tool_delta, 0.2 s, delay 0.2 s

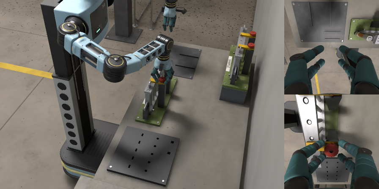R 105 1125 1332, 0 100 0, 96 0 -29, 28, tips 19 -22 131, 19 22 131, -19 23 131, -19 -22 131. L 159 1055 1716, 0 100 0, -31 0 -95, 33, tips 19 24 131, 19 -25 131, -19 -24 131, -19 24 131. Base. Camera 1319, 0 68 73, 100 0 0

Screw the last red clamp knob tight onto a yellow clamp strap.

R501500500500500395486t500508500i500492500m500492500r500508500 L500500500500500500499t500500500i500500500m500500499r500499499 B500500500
